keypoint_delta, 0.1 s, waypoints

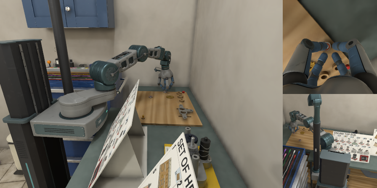R 197 439 1286, 11 99 12, 99 -12 3, 23, tips 0 -21 157, 22 0 157, 0 21 158, -22 0 157. Base. Camera 1292, 0 36 93, 100 0 0

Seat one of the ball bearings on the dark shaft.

R499504500509500501493502500t500504500i496500500m500495500r504500500 B500500500
